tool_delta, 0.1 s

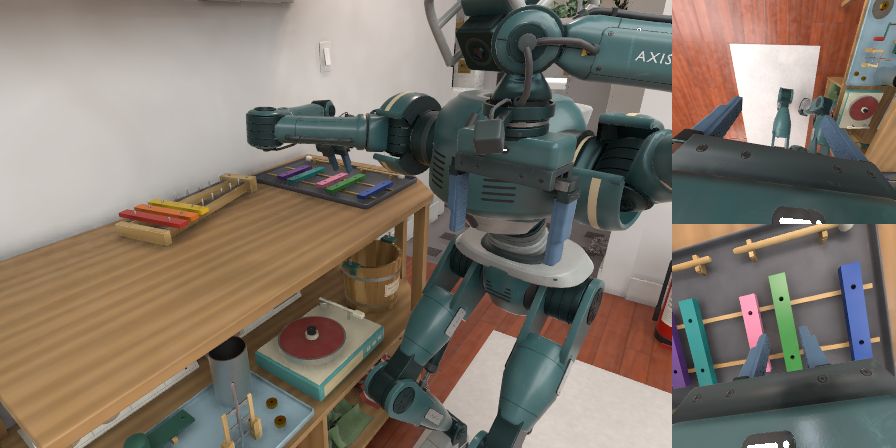R 4 403 1344, 25 91 33, 79 0 -61, 42. L 183 226 460, 0 100 0, -65 0 76, 110. Base. Camera 476, -2 41 91, 100 4 0

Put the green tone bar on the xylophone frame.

R494502516499500501500 B500500500
